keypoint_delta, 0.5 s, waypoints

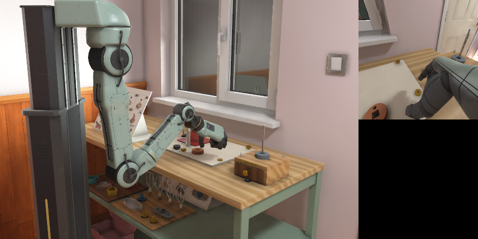R 153 487 1566, 5 82 57, 100 -1 -7, 52, tips 20 8 149, 19 104 150, 8 52 89, -14 48 80. Base. Camera 573, 0 23 97, 100 0 0

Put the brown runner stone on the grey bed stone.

R440528582489497501499498504t500500500i500500500m500500500r500500500 B500500500
